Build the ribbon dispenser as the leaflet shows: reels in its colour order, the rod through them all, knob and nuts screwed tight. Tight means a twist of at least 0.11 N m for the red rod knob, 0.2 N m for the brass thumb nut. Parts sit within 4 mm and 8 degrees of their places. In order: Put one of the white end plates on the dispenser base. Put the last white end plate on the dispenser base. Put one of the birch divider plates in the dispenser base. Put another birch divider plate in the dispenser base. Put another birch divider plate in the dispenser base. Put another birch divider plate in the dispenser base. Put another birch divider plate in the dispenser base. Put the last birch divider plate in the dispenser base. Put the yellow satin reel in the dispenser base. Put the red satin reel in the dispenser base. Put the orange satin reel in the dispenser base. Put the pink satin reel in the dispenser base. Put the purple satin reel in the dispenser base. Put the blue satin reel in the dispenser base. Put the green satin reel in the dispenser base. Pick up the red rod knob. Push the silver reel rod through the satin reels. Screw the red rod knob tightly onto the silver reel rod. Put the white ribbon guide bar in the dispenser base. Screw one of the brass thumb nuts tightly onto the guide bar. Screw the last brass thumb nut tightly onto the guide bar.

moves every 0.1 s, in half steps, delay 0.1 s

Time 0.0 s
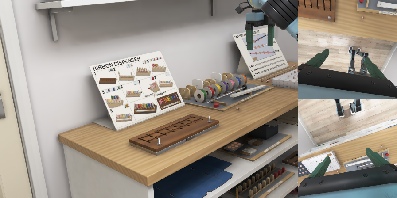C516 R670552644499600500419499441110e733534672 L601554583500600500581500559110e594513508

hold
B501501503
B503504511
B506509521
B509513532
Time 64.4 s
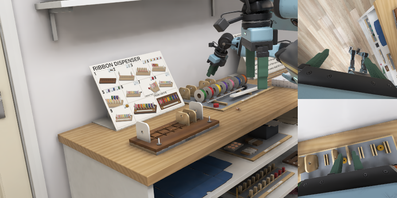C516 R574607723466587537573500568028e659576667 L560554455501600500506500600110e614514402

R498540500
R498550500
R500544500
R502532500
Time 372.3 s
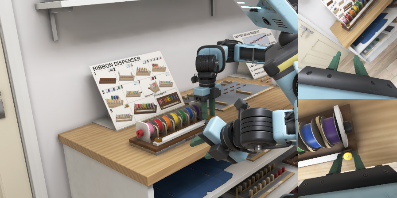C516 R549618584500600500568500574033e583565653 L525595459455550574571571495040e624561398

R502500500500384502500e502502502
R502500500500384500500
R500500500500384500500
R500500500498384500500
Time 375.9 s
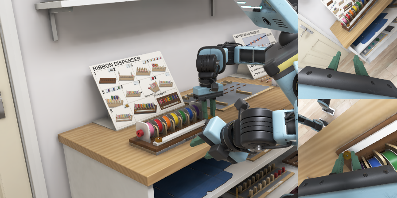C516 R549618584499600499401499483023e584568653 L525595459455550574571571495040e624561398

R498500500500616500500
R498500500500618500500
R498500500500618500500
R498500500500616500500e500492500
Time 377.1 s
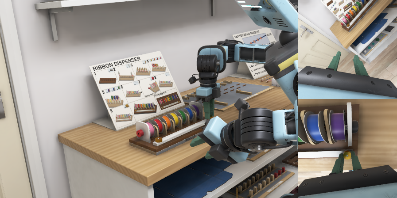C516 R549618583499600499576501565023e584565653 L525595459455550574571571495040e624560398

R496500501500618498500e500490500
R496500501502610500500
R496500501502568500500
R496500501502526500500
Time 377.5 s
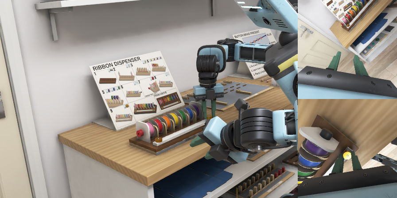C516 R549618583499600499600501498023e584564653 L525595459455550574571571495040e624561398

hold
hold
R496500501500500500514
R496500501500494500510
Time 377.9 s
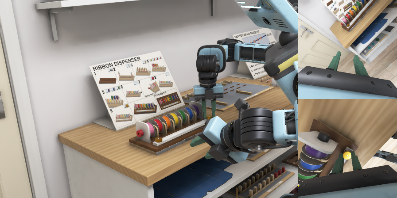C516 R549618583499600499600501495027e584564653 L525595459455550574571571495040e624561398

R498502502500454500500
R502502500500410500500
R502500500500388500500
R500498500500384500500e500498500
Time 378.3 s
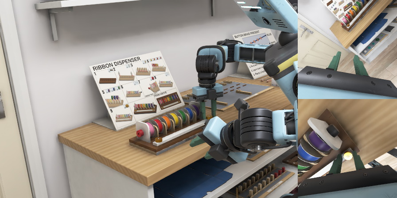C516 R549619584500600500588501548033e583566653 L525595459455550574571571495040e624561398

R500500498500384502500
R500500498500384502500
R502500500500384500500
R500500502500384500500e500502500
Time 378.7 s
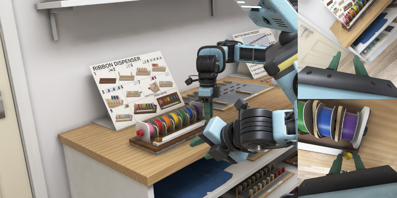C516 R549618583499600500520500598033e583566653 L525595459455550574571571495040e624560398

R500500502500384500500
R500500500500384500500
R500500500500384500500
R500500500498384500500e502500502
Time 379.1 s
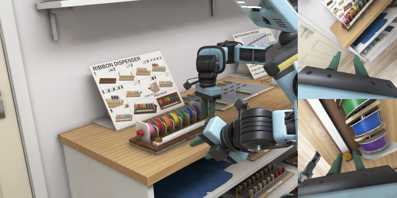C516 R549618584499600500438499578033e583567653 L525595459455550574571571495040e624561398

R500500500498384500500
R500500502500384500500
R500500500500384500500
R500500500500384500500e500500500
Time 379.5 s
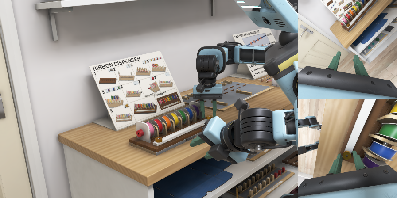C516 R549618584499600500400499503033e583568653 L525595459455550574571571495040e624561398

R500500500500384500500
R500500500498384500500
R498500500498384500500
R498500500500384500500e498498498
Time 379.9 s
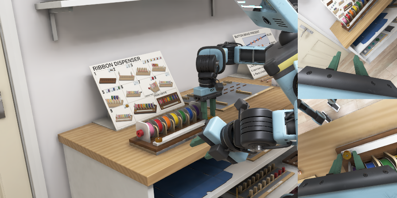C516 R549618584499600499433499426033e583569653 L525595459455550574571571495040e624560398

R500500500500384500500
R500500500500384500500
R500502500500384500500
R500500500500384500500e498498498
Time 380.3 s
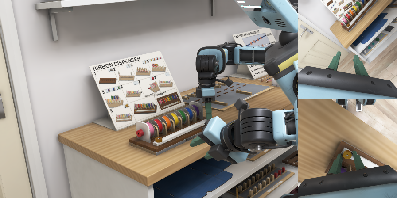C516 R549619584499600500513500401033e583569653 L525595459455550574571571495040e624560398

R500500500498384500500
R500500500498392500479
R500500500500430500500
R500500500500472502500
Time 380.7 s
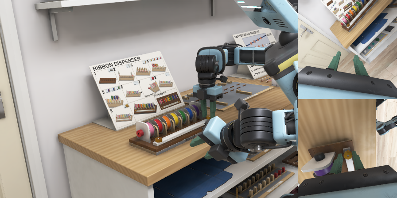C516 R549619583500600499574499432025e583569653 L525595459455550574571571495040e624561398

R496500501500492502500
R496500501500504500500
R496500501502546500500e498492498
R498500502502592500500
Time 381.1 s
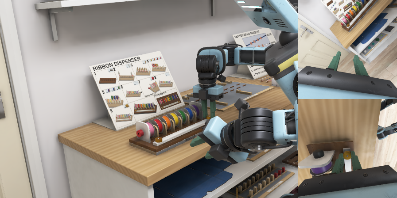C516 R549619583500600499569500428023e583569653 L525595459455550574571571495040e624560398

R498500502502614500500
R498500502502620502500
R498500502502620502500e502492502
R498500502500618500500
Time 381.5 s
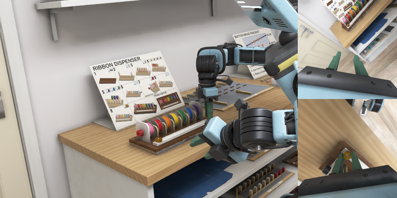C516 R549619584499600499491499400023e583569653 L525595459455550574571571495040e624560398

R498500502500618500500
R498500502502618500500
R498500502502618500500e498494498
R498500500502618500500
